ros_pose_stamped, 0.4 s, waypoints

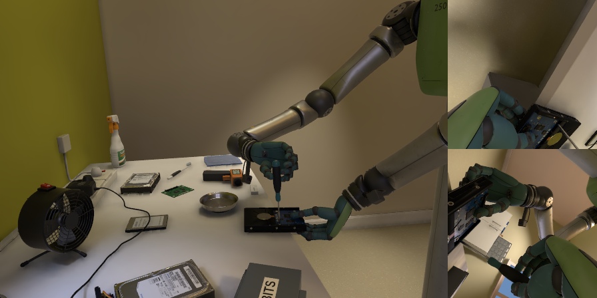R 581 -18 136, 39 92 -9, -92 39 2, 13, tips 14 30 126, 21 58 124, 4 58 123, -12 66 122, -27 70 109. L 527 -25 3, 84 -54 -6, -4 -18 98, 10, tips 16 -30 126, 22 -56 124, 4 -54 122, -12 -53 120, -28 -62 109. Camera 878 607 373, -25 -94 -24, -96 27 -4
right_pose: {position: {x: 0.5810, y: -0.0176, z: 0.1362}, orientation: {x: -0.401, y: 0.619, z: 0.377, w: 0.560}}
right_gripper: {position: 0.0128}
right_thumb: {thumb_x: 0.0138, thumb_y: 0.0303, thumb_z: 0.1257}
right_index: {index_x: 0.0214, index_y: 0.0582, index_z: 0.1244}
right_middle: {middle_x: 0.0036, middle_y: 0.0579, middle_z: 0.1235}
right_ring: {ring_x: -0.0123, ring_y: 0.0657, ring_z: 0.1215}
right_little: {little_x: -0.0271, little_y: 0.0696, little_z: 0.1094}
left_pose: {position: {x: 0.5270, y: -0.0246, z: 0.0035}, orientation: {x: 0.667, y: 0.293, z: 0.381, w: 0.570}}
left_gripper: {position: 0.0100}
left_thumb: {thumb_x: 0.0163, thumb_y: -0.0303, thumb_z: 0.1261}
left_index: {index_x: 0.0218, index_y: -0.0564, index_z: 0.1245}
left_middle: {middle_x: 0.0042, middle_y: -0.0541, middle_z: 0.1216}
left_ring: {ring_x: -0.0124, ring_y: -0.0528, ring_z: 0.1198}
left_little: {little_x: -0.0276, little_y: -0.0620, little_z: 0.1090}

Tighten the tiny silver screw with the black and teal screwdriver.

right_pose: {position: {x: 0.5816, y: -0.0166, z: 0.1357}, orientation: {x: -0.433, y: 0.599, z: 0.406, w: 0.537}}
right_gripper: {position: 0.0000}
right_thumb: {thumb_x: 0.0157, thumb_y: 0.0587, thumb_z: 0.1156}
right_index: {index_x: 0.0206, index_y: 0.0449, index_z: 0.1189}
right_middle: {middle_x: 0.0049, middle_y: 0.0462, middle_z: 0.1181}
right_ring: {ring_x: -0.0123, ring_y: 0.0653, ring_z: 0.1223}
right_little: {little_x: -0.0270, little_y: 0.0697, little_z: 0.1094}
left_pose: {position: {x: 0.5271, y: -0.0242, z: 0.0025}, orientation: {x: 0.667, y: 0.293, z: 0.381, w: 0.569}}
left_gripper: {position: 0.0000}
left_thumb: {thumb_x: 0.0171, thumb_y: -0.0532, thumb_z: 0.1190}
left_index: {index_x: 0.0210, index_y: -0.0461, index_z: 0.1199}
left_middle: {middle_x: 0.0049, middle_y: -0.0500, middle_z: 0.1193}
left_ring: {ring_x: -0.0124, ring_y: -0.0526, ring_z: 0.1197}
left_little: {little_x: -0.0273, little_y: -0.0626, little_z: 0.1089}
